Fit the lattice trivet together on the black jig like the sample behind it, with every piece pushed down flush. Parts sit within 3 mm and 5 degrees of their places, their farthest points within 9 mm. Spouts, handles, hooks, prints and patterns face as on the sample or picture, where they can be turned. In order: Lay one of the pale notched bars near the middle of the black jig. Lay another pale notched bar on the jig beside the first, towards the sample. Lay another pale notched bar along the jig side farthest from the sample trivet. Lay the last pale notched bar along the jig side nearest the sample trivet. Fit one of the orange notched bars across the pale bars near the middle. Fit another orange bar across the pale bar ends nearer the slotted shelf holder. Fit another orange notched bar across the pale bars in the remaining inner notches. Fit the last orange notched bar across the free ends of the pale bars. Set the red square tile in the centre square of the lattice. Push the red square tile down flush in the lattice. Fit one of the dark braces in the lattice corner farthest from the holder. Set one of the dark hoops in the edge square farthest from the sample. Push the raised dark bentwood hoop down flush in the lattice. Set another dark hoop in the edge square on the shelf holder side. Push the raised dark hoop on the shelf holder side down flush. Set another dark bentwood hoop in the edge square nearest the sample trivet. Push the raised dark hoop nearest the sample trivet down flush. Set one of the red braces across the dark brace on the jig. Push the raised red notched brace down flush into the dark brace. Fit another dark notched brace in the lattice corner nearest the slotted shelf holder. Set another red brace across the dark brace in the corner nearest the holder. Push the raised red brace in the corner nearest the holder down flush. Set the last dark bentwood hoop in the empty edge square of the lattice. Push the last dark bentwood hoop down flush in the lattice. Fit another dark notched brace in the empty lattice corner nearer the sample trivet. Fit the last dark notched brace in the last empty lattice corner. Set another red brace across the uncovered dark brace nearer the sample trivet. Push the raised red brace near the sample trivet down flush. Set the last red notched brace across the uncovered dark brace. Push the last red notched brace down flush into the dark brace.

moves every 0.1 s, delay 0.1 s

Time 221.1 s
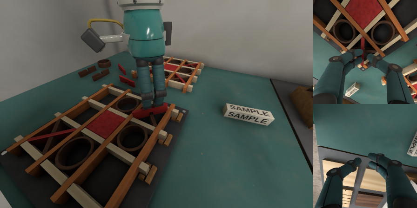C542 R551531253500600501518499598015t500483645i512515647m488516646e607464202 L495538300503600500471501596011t500514644i512486646m488486646e435448335 E542542

hold
hold
hold
L500501500
L500502500501500501500
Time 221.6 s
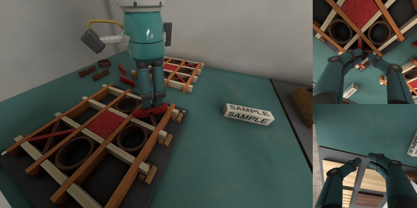C542 R551531253500600501518499598015t500483645i512515647m488516646e607464202 L495538301502600501471500596013t500515645i512485646m488485646e436448335 E542542

L500503500
L500504500
L500505500m500499501
L500507500
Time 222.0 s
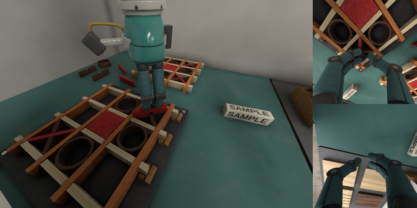C542 R551531253500600501518499598015t500483645i512515647m488516646e607465202 L495539301502600501471499596013t500515645i512485646m488486645e437449335 E542542

L500508501m500497502
L500509501i500499501
L499510501m500495503
L499510501i500498502
